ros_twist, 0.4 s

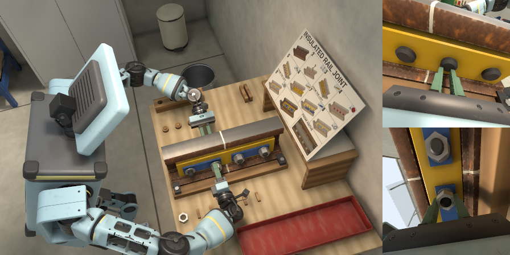R 566 -74 102, -2 100 0, 9 0 -100, 35. L 569 78 97, 3 -91 -42, -100 -4 1, 16. Base. Camera 458 -764 1316, 4 61 -79, 97 -21 -12

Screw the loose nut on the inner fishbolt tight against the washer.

right_twist: {linear: {x: 0.002, y: 0.001, z: 0.000}, angular: {x: 0.00, y: -0.25, z: -0.01}}
right_gripper: {position: 0.048}
left_twist: {linear: {x: 0.000, y: 0.000, z: 0.000}, angular: {x: 0.00, y: 0.00, z: 0.00}}
left_gripper: {position: 0.016}
cmd_vel: {linear: {x: 0.000, y: 0.000}, angular: {z: 0.000}}
